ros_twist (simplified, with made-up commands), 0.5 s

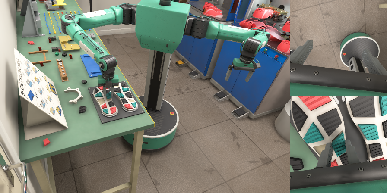R 589 -165 914, 0 0 -100, -46 89 0, 29. L 346 527 1053, 0 0 -100, 29 -96 0, 110. Base. Camera 1475 225 1700, -76 -15 -63, -27 96 9

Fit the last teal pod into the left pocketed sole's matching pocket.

right_twist: {linear: {x: 0.004, y: 0.001, z: -0.019}, angular: {x: 0.01, y: -0.01, z: -0.02}}
right_gripper: {position: 0.016}
left_twist: {linear: {x: 0.000, y: 0.000, z: 0.000}, angular: {x: 0.00, y: 0.00, z: 0.00}}
left_gripper: {position: 0.110}
cmd_vel: {linear: {x: 0.000, y: 0.000}, angular: {z: 0.000}}
